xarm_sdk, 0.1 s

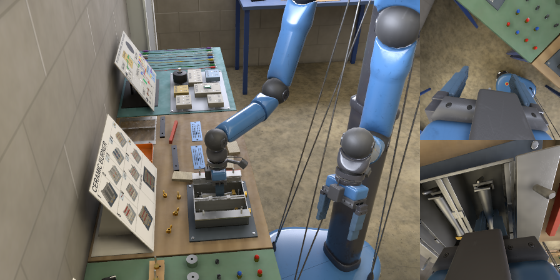R 486 -20 849, -2 9 -100, -33 -94 -8, 17. L 349 416 1051, 23 18 -96, 18 -97 -14, 94. Base. Camera 932 1017 1841, -31 -77 -56, -92 38 -2
right.set_servo_cartesian([485.6, -20.2, 849.1, -175.7, 2.5, -18.9])
right.set_gripper_position(152)
left.set_servo_cartesian([348.8, 416.1, 1050.5, -171.8, -15.1, 8.3])
left.set_gripper_position(850)
base.move(0.0, 0.0, 0.0)

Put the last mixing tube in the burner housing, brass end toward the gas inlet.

right.set_servo_cartesian([485.2, -19.4, 848.9, -175.7, 2.5, -18.9])
right.set_gripper_position(287)
base.move(0.1, 0.1, 0.0)
